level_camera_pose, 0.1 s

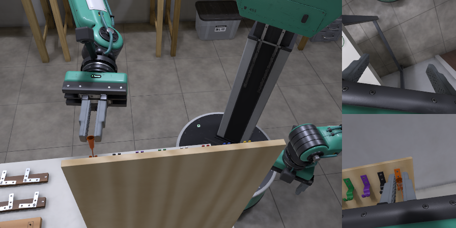R -106 418 295, 4 7 -100, -100 -3 -5, 13. L 376 798 415, 0 100 0, 90 0 -44, 110. Base. Camera 923, 5 77 64, 100 -7 0
R473605324504507400400497495013 L594699354500600500590500456110 B500500500

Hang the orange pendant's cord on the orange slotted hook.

R474604322504507400400497495008
